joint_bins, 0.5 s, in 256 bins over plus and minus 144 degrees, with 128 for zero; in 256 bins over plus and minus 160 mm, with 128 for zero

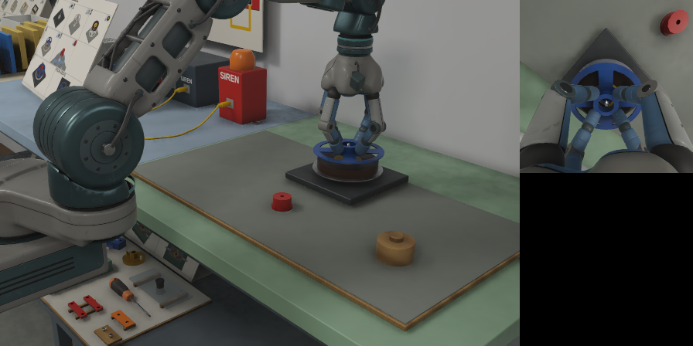R joints 72 -67 38 65 0 77 -94, 586 -199 937, 0 0 -100, 2 100 0, 35, tips 0 -28 157, 27 0 157, 0 26 158, -27 0 158. Torso joints 534. Base. Camera -233 -875 1308, 62 69 -38, 75 -67 0

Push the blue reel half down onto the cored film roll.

129 127 129 129 128 126 128 33 128 128 128 128 128 128 128 128 128 128 128 128 128 128 128 128
